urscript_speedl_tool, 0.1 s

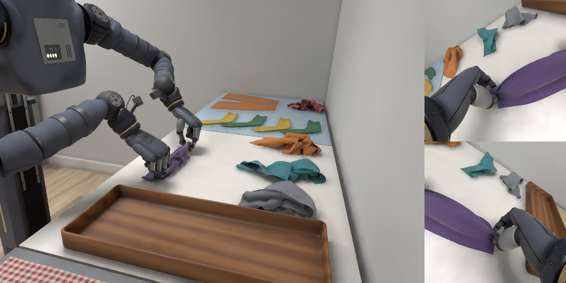R -134 380 774, 5 98 17, 95 0 -30, 0, tips 16 40 122, 16 57 123, 7 45 63, -10 43 56, -22 42 51. L -69 378 975, -5 98 -17, -95 1 30, 0, tips 15 -39 123, 16 -56 124, 6 -45 62, -10 -43 56, -22 -42 51. Base. Camera 401, 1 34 94, 100 -4 0

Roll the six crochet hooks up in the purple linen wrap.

speedl(in_tool([0.001, 0.011, 0.007, 0.01, 0.00, -0.05]), a=5) # right
rq_move(254) # right
set_thumb([0.000, 0.000, 0.000]) # right
set_index([0.000, 0.000, 0.000]) # right
set_middle([0.000, 0.000, 0.000]) # right
set_ring([0.000, 0.000, 0.000]) # right
set_little([0.000, 0.000, 0.000]) # right
speedl(in_tool([0.003, -0.003, 0.009, 0.01, 0.00, -0.06]), a=5) # left
rq_move(255) # left
set_thumb([0.002, 0.020, 0.010]) # left
set_index([-0.004, -0.016, 0.006]) # left
set_middle([0.000, 0.000, 0.000]) # left
set_ring([0.000, 0.001, 0.010]) # left
set_little([0.000, 0.000, 0.000]) # left
set_base([0.000, 0.000, 0.00])
